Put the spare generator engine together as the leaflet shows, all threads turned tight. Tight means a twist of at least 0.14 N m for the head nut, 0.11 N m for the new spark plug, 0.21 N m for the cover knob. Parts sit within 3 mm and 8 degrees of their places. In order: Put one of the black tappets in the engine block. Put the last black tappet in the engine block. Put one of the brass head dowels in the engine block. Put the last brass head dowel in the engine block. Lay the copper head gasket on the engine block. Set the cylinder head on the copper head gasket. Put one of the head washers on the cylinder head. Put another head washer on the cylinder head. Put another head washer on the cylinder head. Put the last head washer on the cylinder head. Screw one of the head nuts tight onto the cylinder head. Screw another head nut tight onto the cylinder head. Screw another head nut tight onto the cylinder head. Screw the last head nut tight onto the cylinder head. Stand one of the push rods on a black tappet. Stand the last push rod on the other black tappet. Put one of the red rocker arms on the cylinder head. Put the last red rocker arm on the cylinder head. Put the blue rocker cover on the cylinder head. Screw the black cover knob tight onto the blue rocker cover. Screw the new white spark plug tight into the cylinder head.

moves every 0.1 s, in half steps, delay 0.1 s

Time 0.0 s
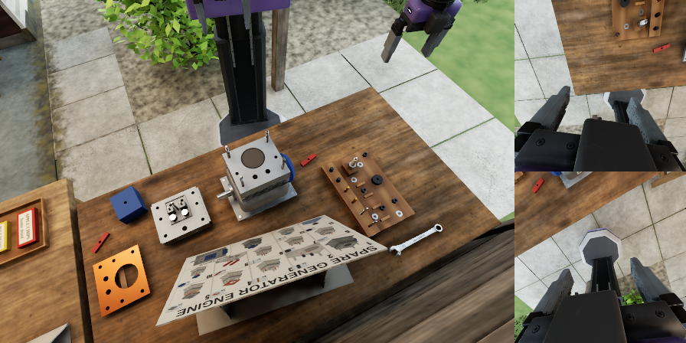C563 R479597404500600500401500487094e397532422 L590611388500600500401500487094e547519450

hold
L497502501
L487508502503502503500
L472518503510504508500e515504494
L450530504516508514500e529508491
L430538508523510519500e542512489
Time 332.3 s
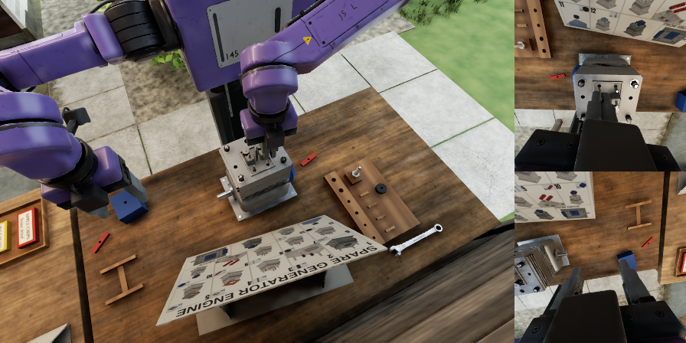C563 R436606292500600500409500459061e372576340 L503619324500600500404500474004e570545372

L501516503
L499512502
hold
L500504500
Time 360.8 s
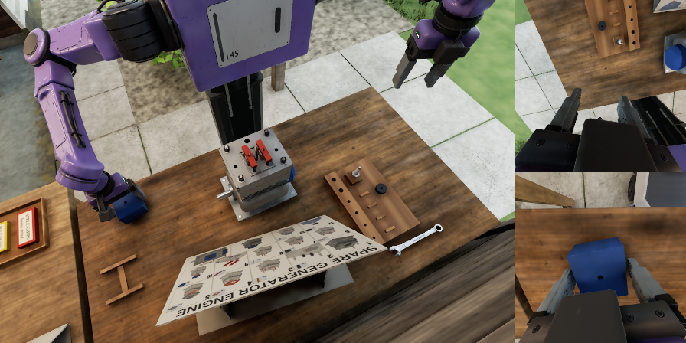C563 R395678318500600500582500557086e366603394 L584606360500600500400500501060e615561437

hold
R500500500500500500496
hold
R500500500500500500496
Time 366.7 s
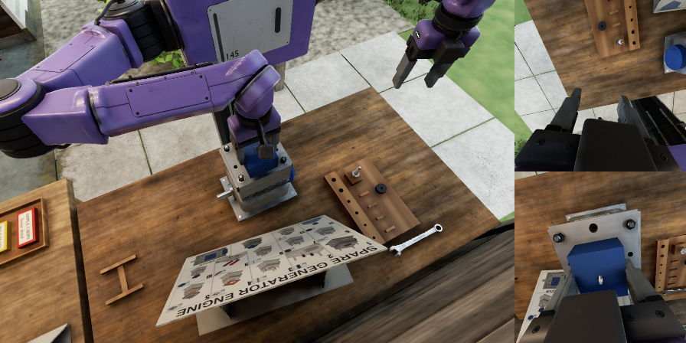C563 R496627329500600500591500542072e414567310 L584606360500600500400500501060e615561437

hold
hold
R500502500
R500504500
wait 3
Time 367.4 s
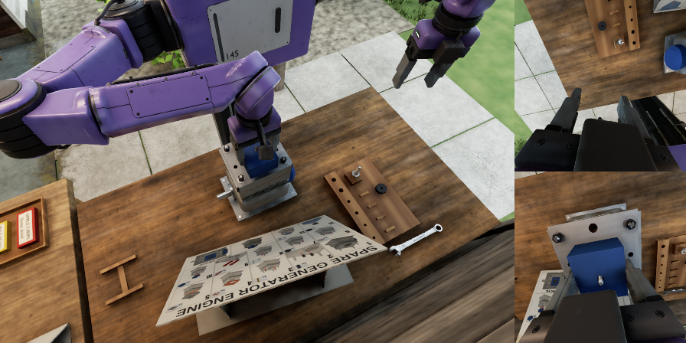C563 R496627329500600500591500542072e414567310 L584606360500600500400500501060e615561437

R500502500500502500512 L502514488
R500500500 L505530474
R500488500 L506560458500498500500
R500472500 L507584448e505514453
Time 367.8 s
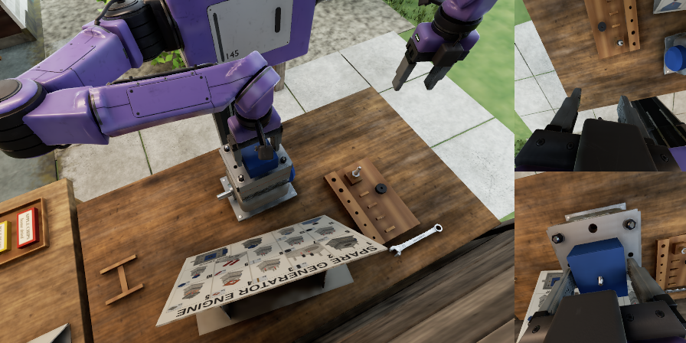C563 R496628330500600500591500541084e414567310 L584608358500600500400500501060e615561436

R500454500 L509604444e506520445
R496442499500504500500 L509614442498498499492e506526441
R486434491500526500500 L509616442498498499500e502524437
R470430481500554500500 L507618441498498499492e499524434
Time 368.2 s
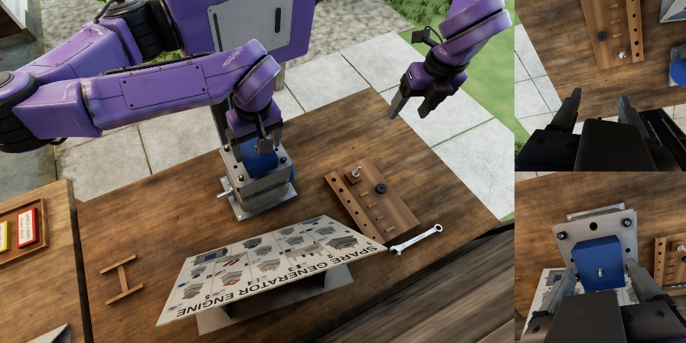C563 R496621329500600500591500541084e414564311 L586623349500600501400500500054e616563427

R452428469500584500500 L507618441498498499492e497528434
R436428459502600501500 L507618443498498499500e494534430
R421432452502610501500 L507620443e492538432
R416438448502614501496 L506620445498498499500e488544430
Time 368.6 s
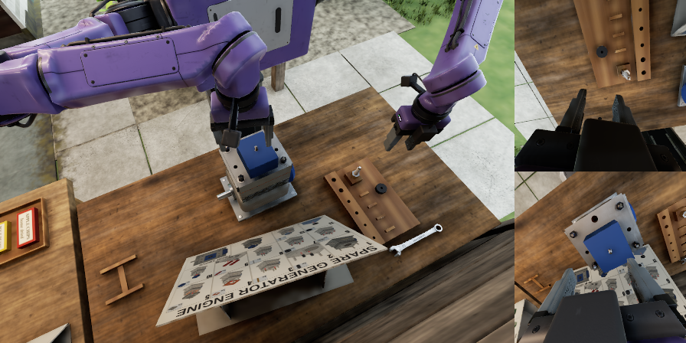C563 R489609325500600499600500502084e405557317 L587643339500600501400500498044e615567415

R411446444500614500500 L507616448e486548436
R407454443500614500500 L507608454498498499500
R404462440499614502496 L506590464
R402472439501614503500 L505570474497498501500
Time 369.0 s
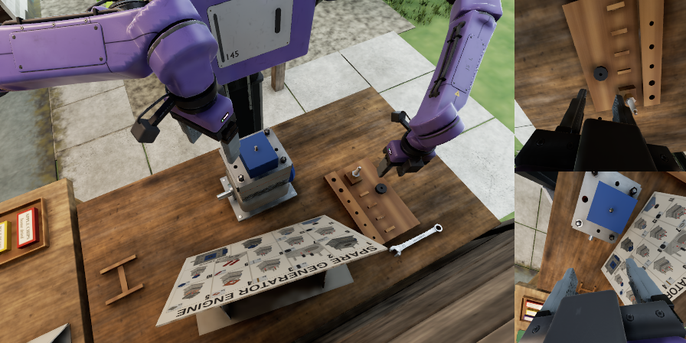C563 R475600316501600500580499440080e391556326 L588663331500600501400500498044e613575403

R401484438501614503496 L501542485
R399494438501614503500
R399508438499614502496
R401518438499614502500
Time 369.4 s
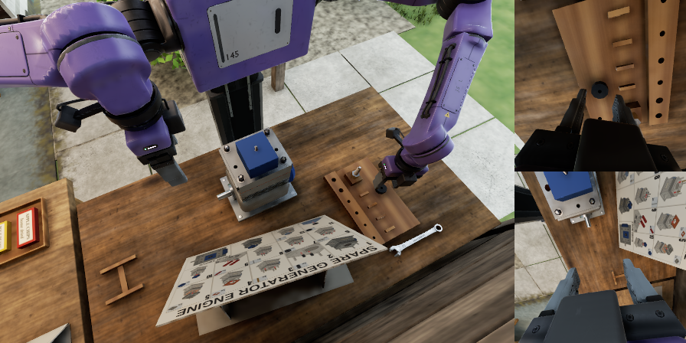C563 R458596306501600500526500403072e381560334 L588672327500600500400500497044e611579398

R406534440499612502496
R413542445501606503500
R433548456501590503496
R453544469499568502500
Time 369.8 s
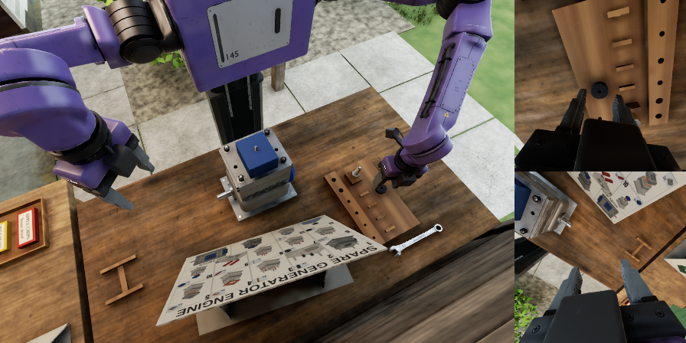C563 R442600296501600500462501408064e374570339 L588672327500600500400500497044e611579399

R475530485499540502500
hold
R496504499499506502500
L502500501
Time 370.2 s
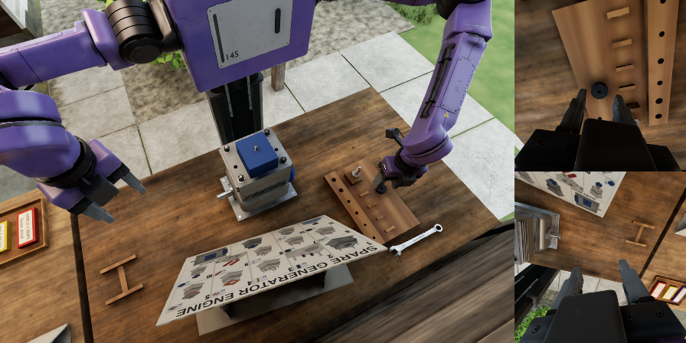C563 R436606292501600500436500424060e372575341 L588672327500600500400500497044e611579399

hold
R500500500
L500508500
L501526498501498498500
L501542498
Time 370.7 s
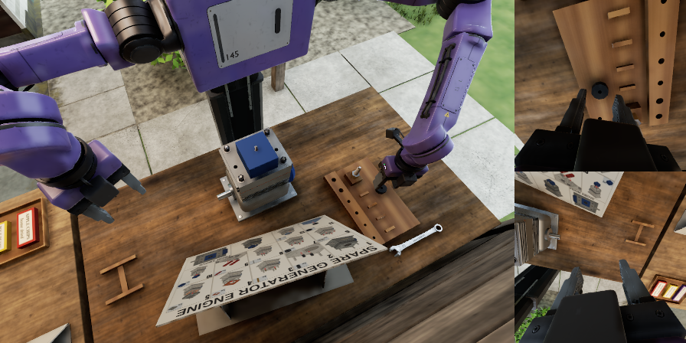C563 R436606292500600500435500424060e372575341 L589672327500600500400500497044e611579399

Re500498500 L500550500e495526490
L500540500
L500524500
L502508501
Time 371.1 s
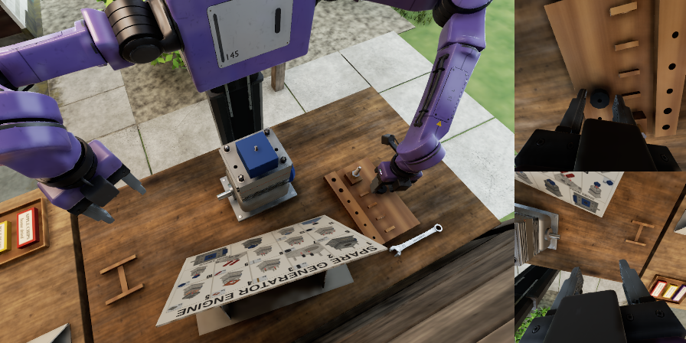C563 R436606292500600500435500424060e372575341 L588680327500600501400500496044e610583396

hold
hold
hold
L500500500499500502494
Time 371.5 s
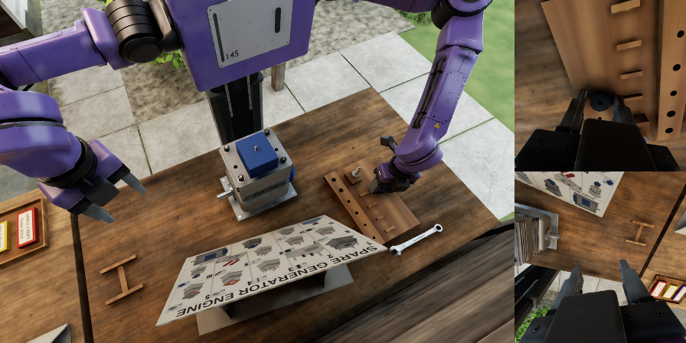C563 R436606292500600500435500424060e372575341 L589681327500600500400500496044e610583396

hold
L500500500500500500494
hold
L500500500500500500494
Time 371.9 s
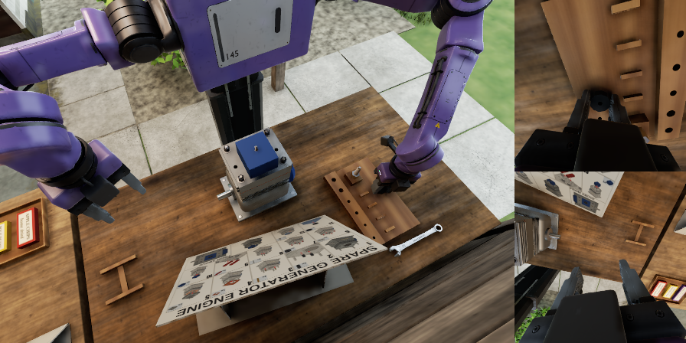C563 R436606292500600500435500424060e372575341 L589681327500600500400500496032e610583396

hold
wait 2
L500500500500500500494
hold
hold
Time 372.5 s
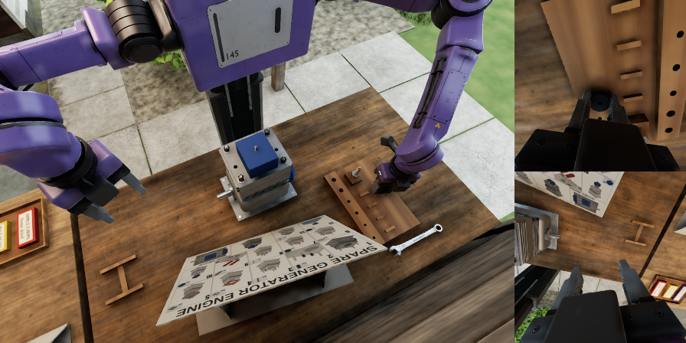C563 R436606292500600500435500424060e372575341 L589681327500600500400500496030e610583396

L500494500
L498486499500498500500
L489460501500488500500
L477434500500476500500
L457404502500464500500e502450507
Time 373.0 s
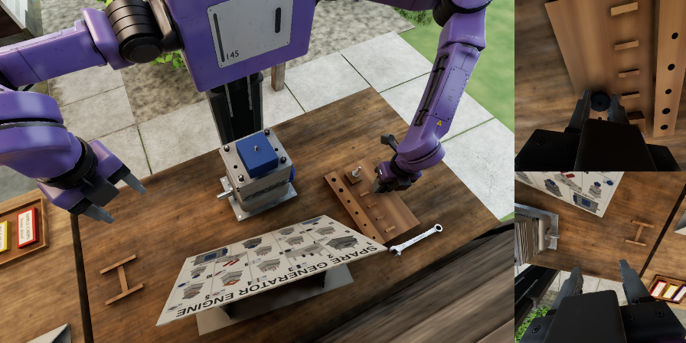C563 R436606292500600500435500424060e372575341 L588677327500600500400500492030e610582397

L438390502500456500500e497440503
L421386503500452500500e491436497
L413388502500450500500e483432488
L404392503502450501500e475430481
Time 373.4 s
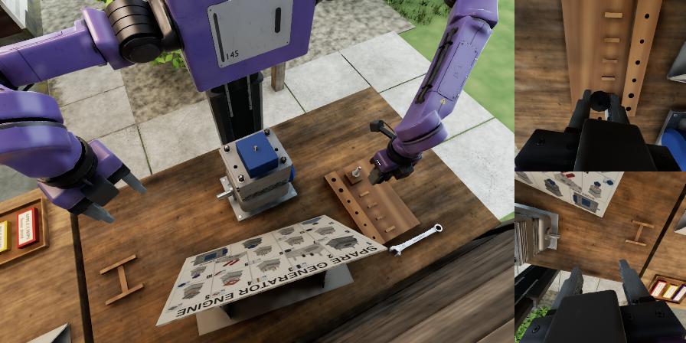C563 R436606292500600500435500424060e372575341 L578659327500600499405500468030e610572398

L400396502502450501500e468428476
L395400504502450501500e459426471
L393404504502450501500e453426469
L389410504500450500500e445424469
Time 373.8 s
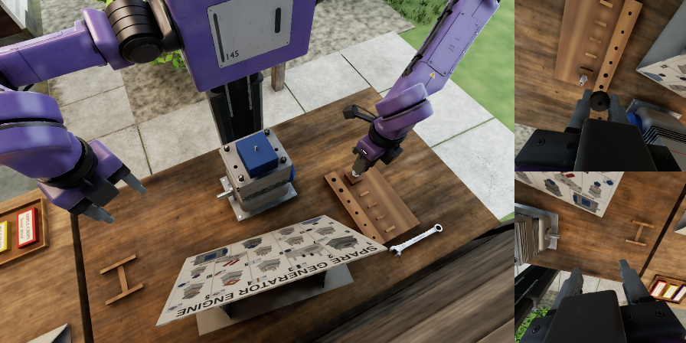C563 R436606292500600500435500424060e372575341 L561642328500600500419500441030e605560395

L385414503500450500500e437426468
L381420502500448500500e429428467
L379424503499448502500e422430469
L375430501499448502500e416434469
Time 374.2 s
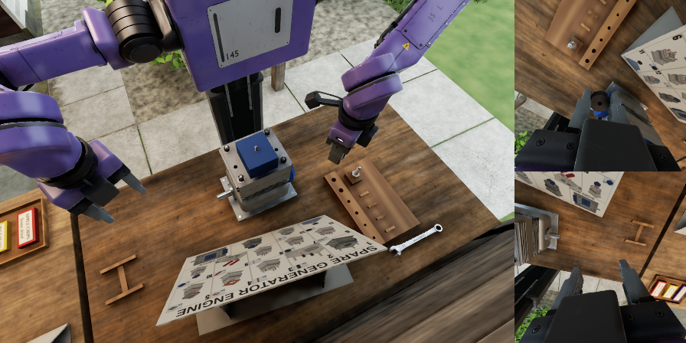C563 R436606292500600500435500424060e372575341 L541627328501600500440500420030e595547389

L372436503499450502500e409438471
L368444503500450500500e400446472
L365454505500450500500e393452474
L366468503501452503500e382452481
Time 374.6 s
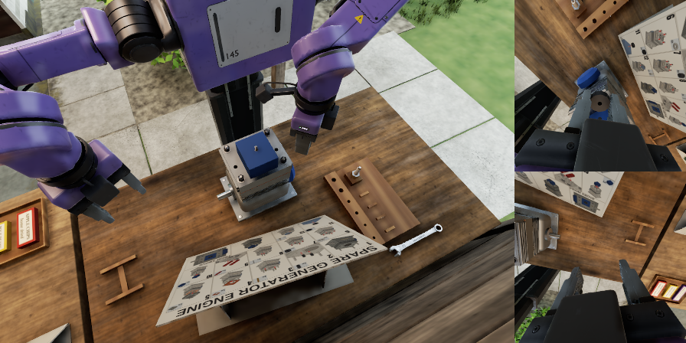C563 R436606292500600500435500424060e372575341 L520616329501600500466500406030e580536384

L372480503499454502500e369450493
L396496502499462502500e379456503
L425508502499472502500e402470509
L460510499499484502500
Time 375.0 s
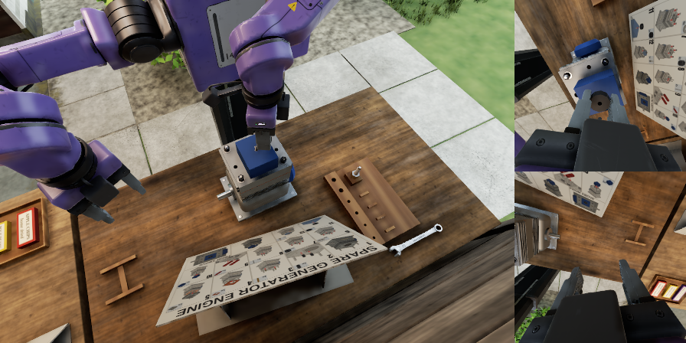C563 R436606292500600500435500424060e372575341 L499613330501600500491500400030e558528382

hold
hold
L502500501
hold
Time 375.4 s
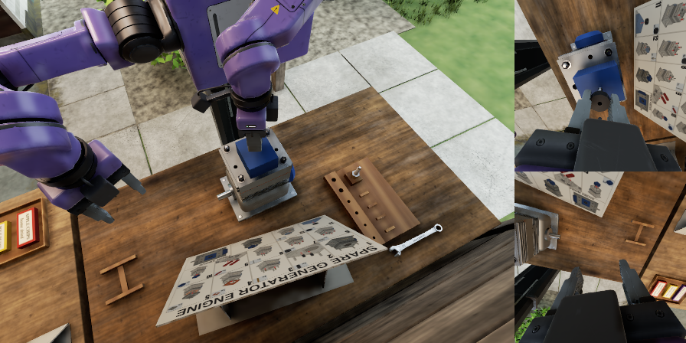C563 R436606292500600500435500424060e372575341 L496615329500600500496500400030e551526383

L499500502
L500504500
L502514501
L504520501
